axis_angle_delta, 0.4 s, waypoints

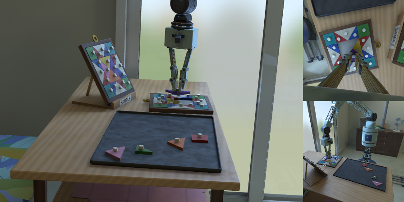R 834 -387 840, 1 1 -100, 94 -33 0, 13. Camera 863 1669 1293, 4 -97 -25, -100 -5 4

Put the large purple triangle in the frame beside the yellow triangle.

position: -1.1 -1.7 -0.9; rotation: -0.12 0.09 0.99 5.7; gripper: 0.9
